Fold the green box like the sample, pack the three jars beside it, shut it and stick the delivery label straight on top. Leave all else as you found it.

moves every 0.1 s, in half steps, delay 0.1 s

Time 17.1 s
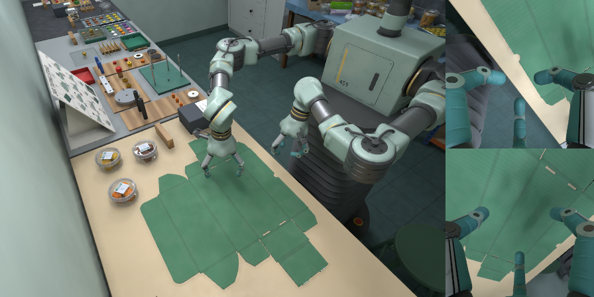C546 R495673395502600501585498552099t500442647i550529647m450529647e504608464 L548675412479597487417476450046t500531633i527485633m473484633e580617353

B506500498
hold
hold
hold
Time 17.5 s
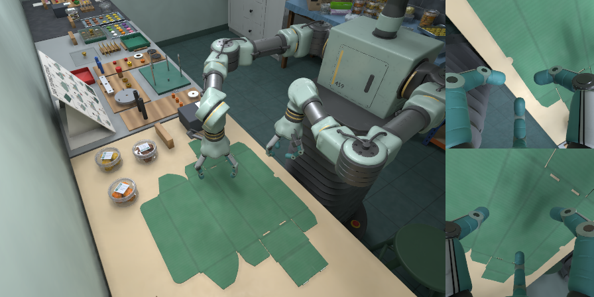C546 R493673395501600501586498551099t500442647i550529647m450529647e502608464 L547675412479597487417475450046t500531633i527485633m473484633e578617352

hold
hold
hold
hold
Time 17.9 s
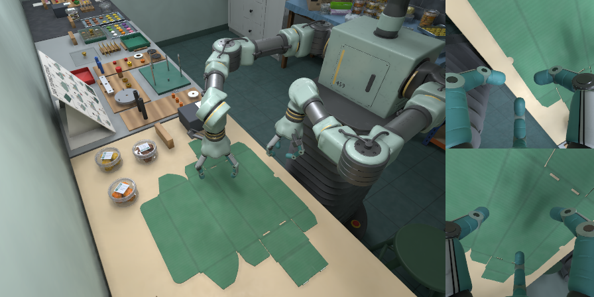C546 R492673394502600501586498551099t500442647i550529647m450529647e503608464 L546675411479597487417476450046t500531633i527485633m473484633e578617352

hold
R506536495 L495532521501488498500e487512518
R509574487 L488568541504476498500e474532543
R512604484500498500500 L485600560505466496500e465544561
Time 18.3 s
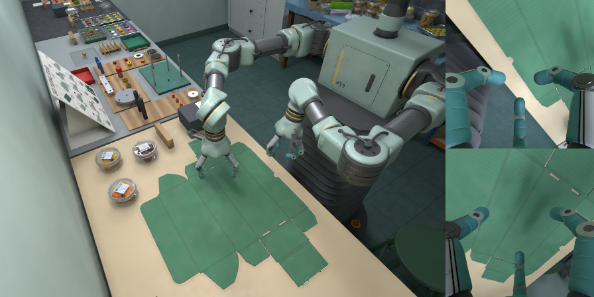C546 R493674394501600501586498551099t500442647i550529647m450529647e503609463 L546676412479597487417476449046t500531633i527485633m473484633e578618353

R510608483 L485604563504464498500e464548568
R511592488 L491576547503474500500e474534555
R507574493 L498540528
R507556497 L502512511502494501500
